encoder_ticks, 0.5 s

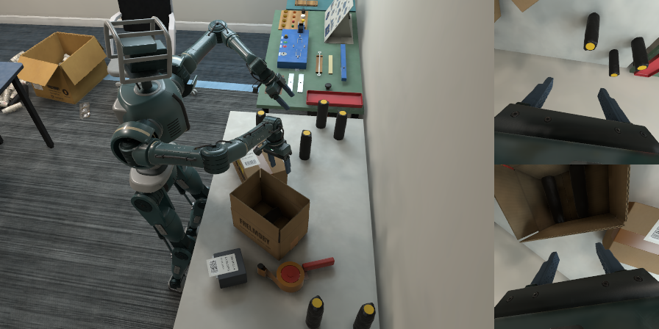R joints 100 11 -107 78 90 -78 9, 537 -29 291, 19 -9 -98, -83 51 -21, 70. L joints 117 69 -119 118 -116 54 -126, 525 299 371, 67 -6 -74, 9 100 0, 85. Torso joints 494. Base. Camera 667 -1120 1496, -16 66 -73, 98 20 -4
3184,2168,830,2938,3076,1162,2148,70,3384,2836,699,3393,731,2663,615,85,494,0,0,2048

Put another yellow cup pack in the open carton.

3184,2167,830,2937,3077,1162,2147,70,3384,2836,699,3393,731,2662,614,85,494,-3,83,2055
